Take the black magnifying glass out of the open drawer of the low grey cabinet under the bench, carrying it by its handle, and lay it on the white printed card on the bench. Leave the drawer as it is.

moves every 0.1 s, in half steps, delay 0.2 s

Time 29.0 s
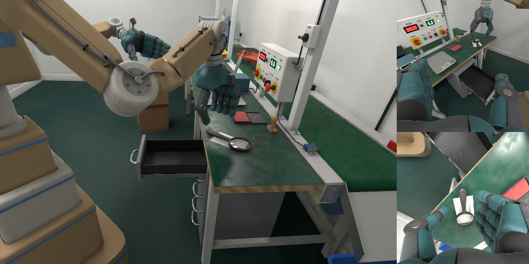C530 R514582433517598507564484575069t500451680i543546684m514546684r486546684l457546684e462542362 L444560530575542448439511421156t500597680i543407683m514407683r486407683l457407683e336544506

R468466502510500487500
R480478502504500493500
R491490499501500498500
R496494500
hold
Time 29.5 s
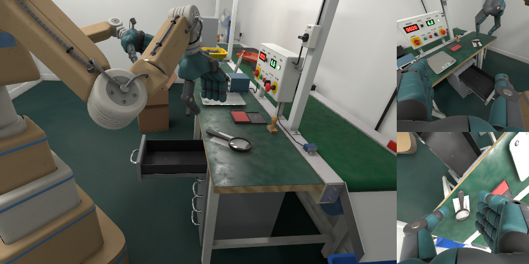C530 R507574434528595514561471573069t500451680i543546684m514546684r486546684l457546684e459543354 L444560530575542448439511421156t500597680i543407683m514407683r486407683l457407683e336544506

hold
hold
R498496499
hold
hold
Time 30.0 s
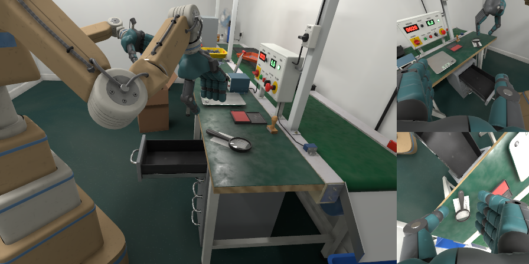C530 R507574433527595514562471573069t500451680i543546684m514546684r486546684l457546684e459543354 L444560530575542448439511421156t500597680i543407683m514407683r486407683l457407683e336544506

hold
hold
hold
hold
hold
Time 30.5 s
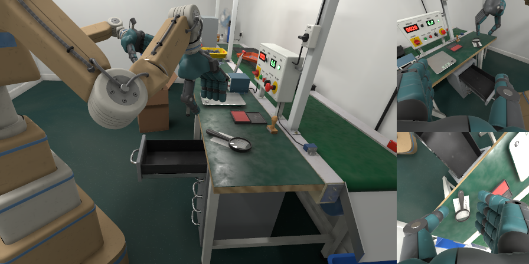C530 R507574433527595514562471573069t500451680i543546684m514546684r486546684l457546684e459543354 L444560530575542448439511421156t500597680i543407683m514407683r486407683l457407683e336544506

hold
hold
hold
hold
hold
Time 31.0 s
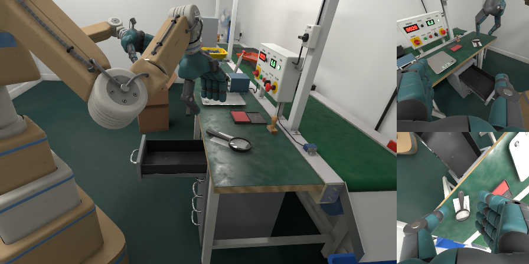C530 R507574433527595514562471573069t500451680i543546684m514546684r486546684l457546684e459543354 L444560530575542448439511421156t500597680i543407683m514407683r486407683l457407683e336544506

done
